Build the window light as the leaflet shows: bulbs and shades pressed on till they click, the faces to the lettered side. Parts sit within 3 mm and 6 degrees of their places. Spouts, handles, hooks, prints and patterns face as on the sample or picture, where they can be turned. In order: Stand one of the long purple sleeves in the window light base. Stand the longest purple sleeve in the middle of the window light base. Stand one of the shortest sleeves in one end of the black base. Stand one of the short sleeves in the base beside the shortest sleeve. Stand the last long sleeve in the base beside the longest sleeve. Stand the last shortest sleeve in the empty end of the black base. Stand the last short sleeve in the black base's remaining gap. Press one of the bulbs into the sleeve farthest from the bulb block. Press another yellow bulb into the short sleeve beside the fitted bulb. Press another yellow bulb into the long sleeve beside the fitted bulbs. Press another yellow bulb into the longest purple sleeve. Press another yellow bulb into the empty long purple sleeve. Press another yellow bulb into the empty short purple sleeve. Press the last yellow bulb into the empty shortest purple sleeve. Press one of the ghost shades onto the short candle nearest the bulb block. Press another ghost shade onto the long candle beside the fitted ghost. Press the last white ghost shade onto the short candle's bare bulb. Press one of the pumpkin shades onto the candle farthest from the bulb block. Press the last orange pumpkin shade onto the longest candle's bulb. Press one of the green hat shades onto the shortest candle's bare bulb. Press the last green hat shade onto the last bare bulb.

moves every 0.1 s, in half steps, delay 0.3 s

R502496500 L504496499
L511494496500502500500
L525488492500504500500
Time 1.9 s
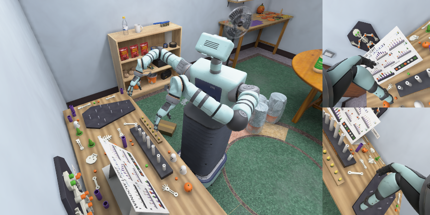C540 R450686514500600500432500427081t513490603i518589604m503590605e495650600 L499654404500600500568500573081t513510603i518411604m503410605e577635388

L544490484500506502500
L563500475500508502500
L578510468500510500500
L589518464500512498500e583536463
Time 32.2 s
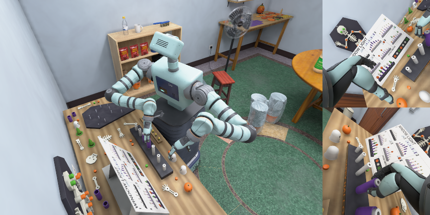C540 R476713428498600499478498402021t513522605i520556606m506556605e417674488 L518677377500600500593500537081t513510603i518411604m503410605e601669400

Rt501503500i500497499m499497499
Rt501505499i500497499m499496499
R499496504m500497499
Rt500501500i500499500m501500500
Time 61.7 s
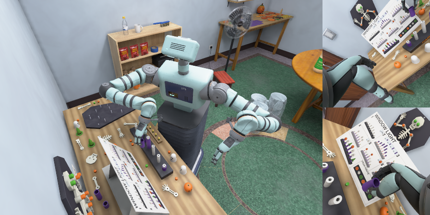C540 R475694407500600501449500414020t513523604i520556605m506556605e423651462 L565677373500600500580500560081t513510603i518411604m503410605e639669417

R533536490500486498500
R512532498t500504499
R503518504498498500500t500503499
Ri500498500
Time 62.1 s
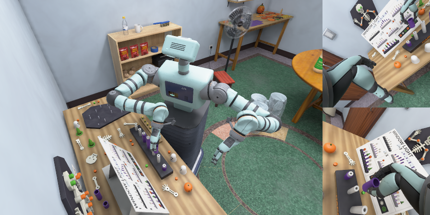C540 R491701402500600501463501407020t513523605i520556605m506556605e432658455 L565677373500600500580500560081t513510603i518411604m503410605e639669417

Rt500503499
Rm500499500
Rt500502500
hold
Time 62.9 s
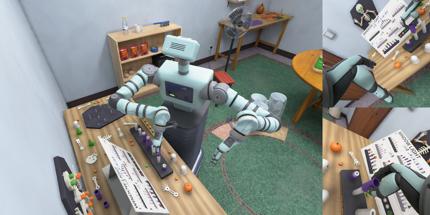C540 R492704402500600500465500406021t513522605i520556605m506556606e432660456 L565677373500600500580500560081t513510603i518411604m503410605e639669417

R500498502
hold
hold
hold
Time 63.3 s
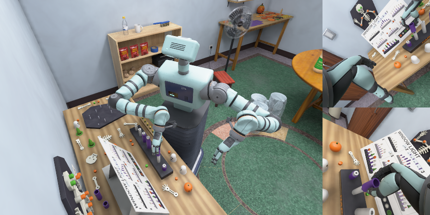C540 R491704402500600500465500406021t513522605i520556606m506556606e431660456 L565677373500600500580500560081t513510603i518411604m503410605e639669417

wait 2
R499504504500500498500
R501508506
R501508506499500496500
R501508506
R501512504
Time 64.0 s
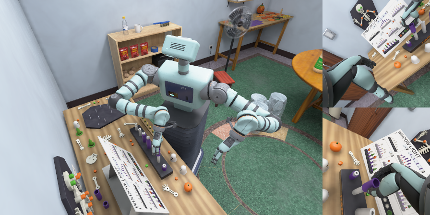C540 R491705402501600500465500407021t513522605i520556606m506556606e431661456 L565677373500600500580500560081t513510603i518411604m503410605e639669417

R500518502
hold
R499502504
R499498504
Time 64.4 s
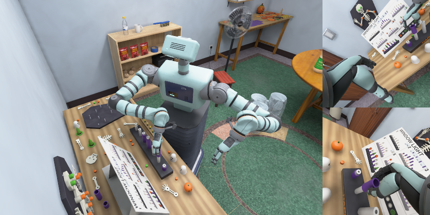C540 R492709403502600500465501407021t513522605i520556606m506556606e431664457 L565677373500600500580500560081t513510603i518411604m503410605e639669417

hold
R500498502
R500510502
R498526502
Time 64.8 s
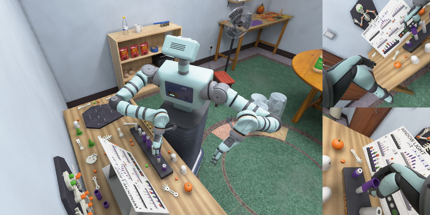C540 R492710403502600500465501407021t513522605i520556606m506556606e431664457 L565677373500600500580500560081t513510603i518411604m503410605e639669417

R498538502
R498542502
R501538504
R501530504
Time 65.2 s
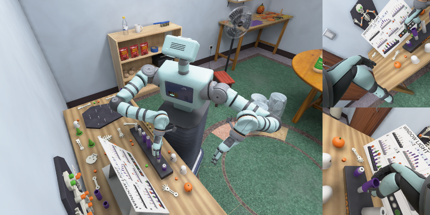C540 R492714403502600500465501406021t513522605i520556606m506556606e431666457 L565677373500600500580500560081t513510603i518411604m503410605e639669417

R498520502
R498512502
hold
hold
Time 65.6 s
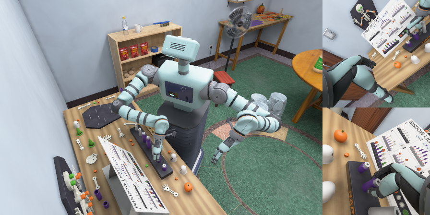C540 R492723402502600500465501406021t513522605i520556606m506556606e432673459 L565677373500600500580500560081t513510603i518411604m503410605e639669417

hold
Rt500501500i500499500
R500496502t500501500i500499500m500499500
Rt500499500i500501500m500501500
R498494502t500498500i500502500m500502500
Rt500497500i500503500m500503500
R501494504t500497500i500504500m500504500
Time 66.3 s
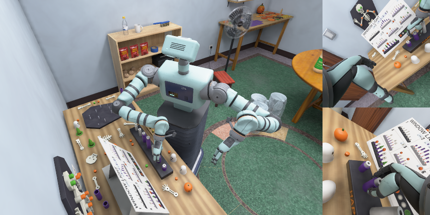C540 R492724402502600500465501407022t513522605i520556606m506556606e432673459 L565677373500600500580500560081t513510603i518411604m503410605e639669417

R501494504t500493500i500508500m500508500
R498492502t500492500i500509500m500509500
R498482502500500502500
R501468504
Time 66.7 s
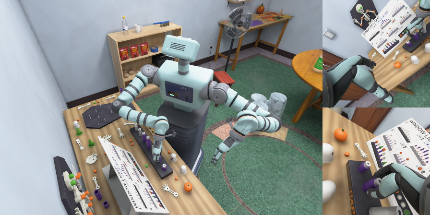C540 R492723403502600500465501407030t512518605i520561606m506560606e432673459 L565677373500600500580500560081t513510603i518411604m503410605e639669417

R497446505
R489428506
R471418511498502498500
R454414516497506494500
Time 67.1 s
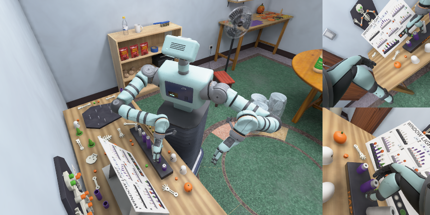C540 R491716403501600500465500407043t512512605i520567606m506567606e432669458 L565677373500600500580500560081t513510603i518411604m503410605e639669417

R435422524497508492500
R422434528496508490500
R414444529496508490500
R410450530496510490500
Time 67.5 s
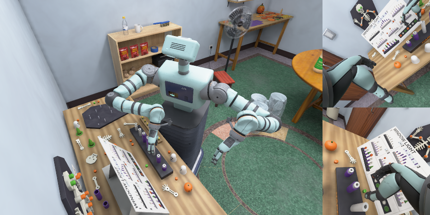C540 R482699406505600498461500408043t512511605i520567606m506567606e422658463 L565677373500600500580500560081t513510603i518411604m503410605e639669417

R408458532496510489500e445492589
R407466535496510489500
R403474535494510489500
R401480536494510489500
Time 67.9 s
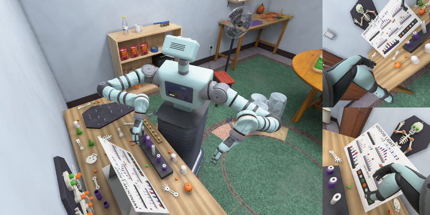C540 R463688412513599493455500411043t512511605i520567606m506567606e409653482 L565677373500600500580500560081t513510603i518411604m503410605e639669417

R401486536494510489500
R403492535494512489500
R401500538492512491500
R401504538492512491500
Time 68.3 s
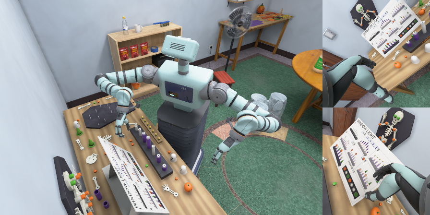C540 R441684419521597488448500414043t512511605i520567606m506567606e401651505 L565677373500600500580500560081t513510603i518411604m503410605e639669417

R403508537492510489500
R403512535492510489500
R403516537492512489500
R405520537492512489500
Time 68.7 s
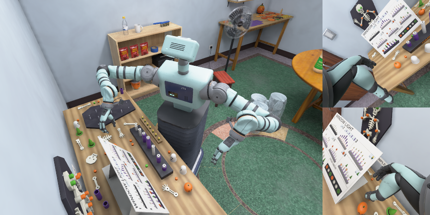C540 R420685427528594480441500419043t512511605i520567606m506567606e401646527 L564677373500600500580500560081t513510603i518411604m503410605e639669417

R407524537492510491500
R407526537490510492500
R409528536490512492500
R411530536492510491500
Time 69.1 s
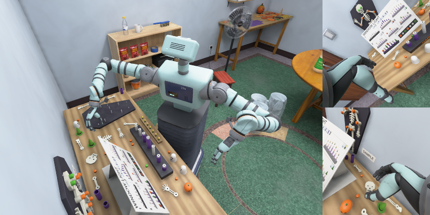C540 R399690434533590472435501424043t512511605i520567606m506567606e404641538 L564677373500600500580500560081t513510603i518411604m503410605e639669417

R420530532493508493500
R434526528493508495500
R451520523495506497500
R466514516497504496500
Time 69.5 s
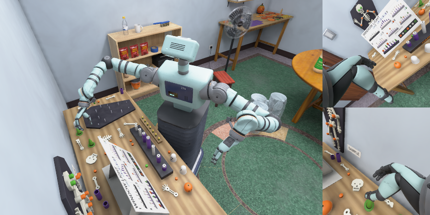C540 R379697441537585464430500429043t512511605i520567606m506567606e405642541 L564677373500600500580500560081t513510603i518411604m503410605e639669417

R485504509
R497498505498502500500
hold
hold
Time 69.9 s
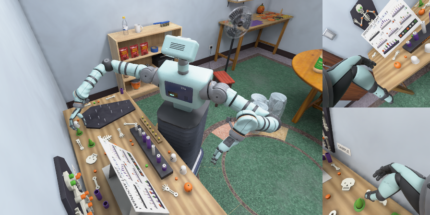C540 R371700444539583460427501431043t512511605i520567606m506567606e404646541 L564677373500600500580500560081t513510603i518411604m503410605e639669417

hold
R502498502
B501503505
B505510519
B510519537
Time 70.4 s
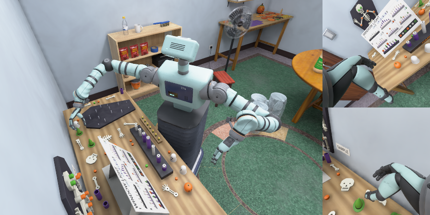C540 R371700445538583460427500432043t512511605i520567606m506567606e404646542 L564677373500600500580500560081t513510603i518411604m503410605e639669416

R509494492502500502500 B513526548
B513527549
R506494499 B511521540
B506512523
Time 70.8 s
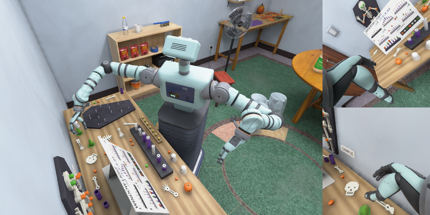C540 R379701427541583462433500426043t512511605i520567606m506567606e406646521 L578676371501600500575500566081t513510603i518411604m503410605e653669420

hold
hold
hold
hold
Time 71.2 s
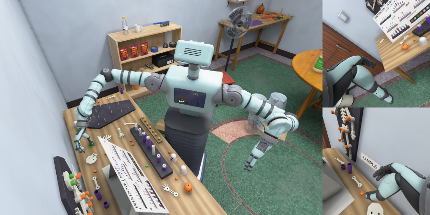C540 R395700403544584468440500420043t512511605i520567606m506567606e410645506 L598678367499600501568500573081t513510603i518411604m503410605e663669424

hold
hold
hold
hold
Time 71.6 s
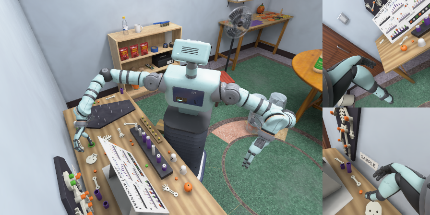C540 R393700405544583467440500420043t512511605i520567606m506567606e409646506 L596677368500600500568500573081t513510603i518411604m503410605e663669424

hold
R500500500498500498500
R501510492492504491500
R499520484487510484500
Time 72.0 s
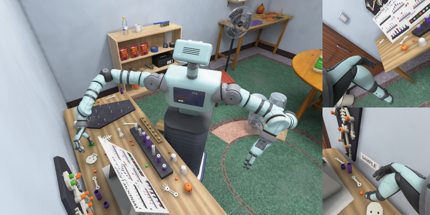C540 R394700405544584467440500420043t512511605i520567606m506567606e409646506 L597677368500600500568500573081t513510603i518411604m503410605e663669424

R500526478482512481500
R503532473480514479500
R508534466480514477500
R512536461478514477500
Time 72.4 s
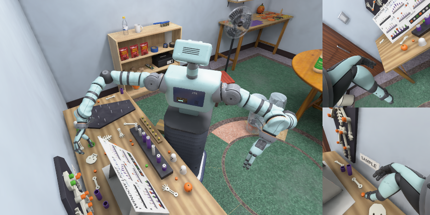C540 R393703402549577459436500423043t512511605i520567606m506567606e409653505 L597677368500600500568500573081t513510603i518411604m503410605e663669424

R515534459478514481500
R519530458483514485500
R521524460485512486500
R519520460486510488500
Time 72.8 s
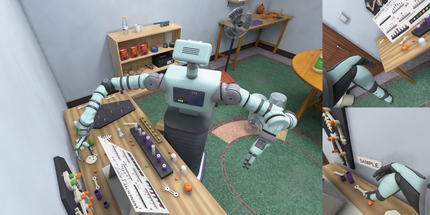C540 R395711393556560443429500430043t512511605i520567606m506567606e410669501 L596677368500600500568500573081t513510603i518411604m503410605e663669424

R519518460488508492500
R522516462491506494500
R524514461493504495500
R522514464493504495500
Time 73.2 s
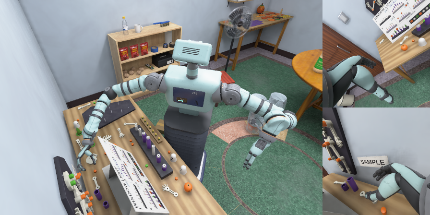C540 R399717383556548433423500436043t512511605i520567606m506567606e413679495 L597677368500600500568500573081t513510603i518411604m503410605e663669424

R522510464493504497500
R522508464496504499500
R522508462498504498500
R522508462498502498500
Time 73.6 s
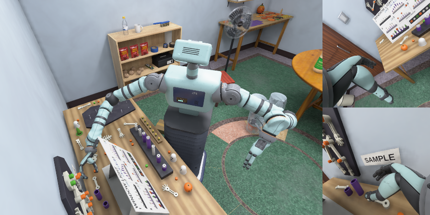C540 R404721374556541428421500439043t512511605i520567606m506567606e416685488 L597677368500600500568500573081t513510603i518411604m503410605e663669424

R519504468
R516502475
R510500486
hold
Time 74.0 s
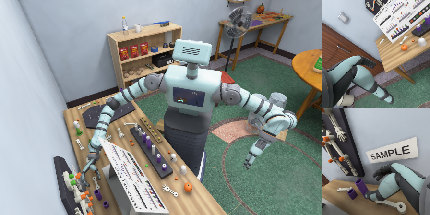C540 R409723365555539426420500440043t512511605i520567606m506567606e418687480 L597677368500600500568500573081t513510603i518411604m503410605e663669424

hold
hold
hold
hold
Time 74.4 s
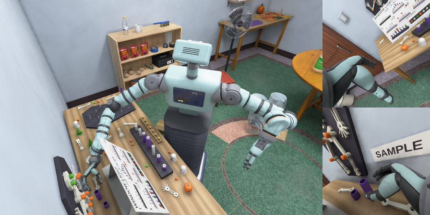C540 R410723363555539426420500440043t512511605i520567606m506567606e418686478 L597677368500600500568500573081t513510603i518411604m503410605e663669424

R502496502
hold
R502496502
hold
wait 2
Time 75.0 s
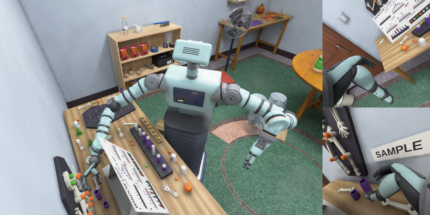C540 R411723363555539426420500440043t512511605i520567606m506567606e418686478 L597677368500600500568500573081t513510603i518411604m503410605e663669424

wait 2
R506500487500500498500t500508500i500494500m500494500
R510502474i500489500m500489500
R515504467t500508500i500494500m500494500
R517506469t500506499i499494499m500494499
R516504477t501506499i499496499
R512500486t500502500i500497500
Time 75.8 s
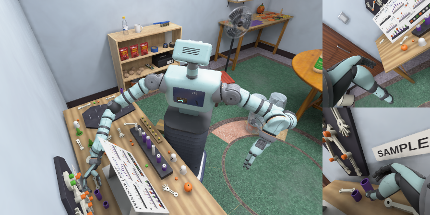C540 R412724359555539426420500440030t512518605i521560606m506560606e421688473 L597677368500600500568500573081t513510603i518411604m503410605e663669424

R505498495t501505499i500497500m500498500
Rt501512496i499494498m499495498
Rt501517494i499492497m499493497
Rt501512497i499493498m500495498
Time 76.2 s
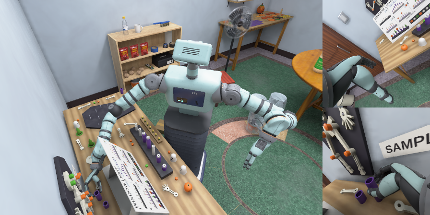C540 R415725353555539426420500440023t513522605i520557606m506557605e423689469 L597677368500600500568500573081t513510603i518411604m503410605e663669424

Rt501512497i499492498m500494498
Rt501515496i499490498m500493498
Rt501511497i499493499m500495499
Rt500504499i500498499m500499499
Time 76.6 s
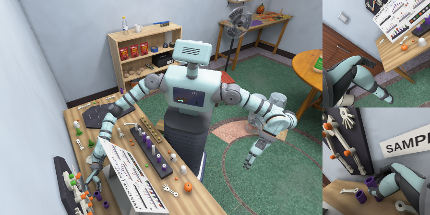C540 R415726353555539426420500440019t513524604i520556605m505555604e423689469 L597677368500600500568500573081t513510603i518411604m503410605e663669424

Rt500499500i500501500m500501500
Rt500499500i500502500m500502500
Rt500498500i500502500m500502500
Rt500498500i500503500m500503500
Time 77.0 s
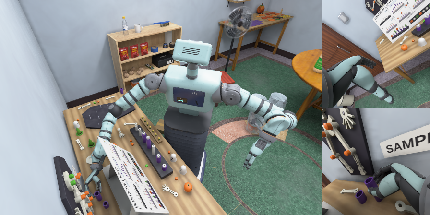C540 R415726353555539426420500440020t513523604i520557605m506556605e423689469 L597677368500600500568500573081t513510603i518411604m503410605e663669424

R502496502t500495500i500505500m500505500
R502496500t500495500i500504500
R502498500t500495500
R504498499
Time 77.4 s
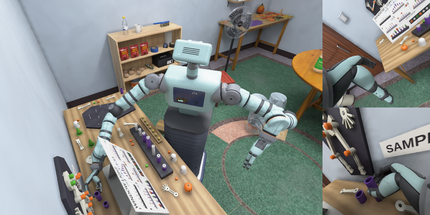C540 R415726353555539426420500440025t513521604i520560605m506559605e423689469 L597677368500600500568500573081t513510603i518411604m503410605e663669424

R504498499m500501500
R502498500
hold
hold
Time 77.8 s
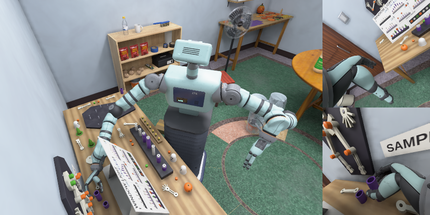C540 R415726353555539426420500440034t513516604i520563605m506562605e423689468 L597677368500600500568500573081t513510603i518411604m503410605e663669424

hold
Rt500504500i500495500m500496500
hold
R500496500t500504500i500495500m500496500
Rt500504500i500497500m500496500
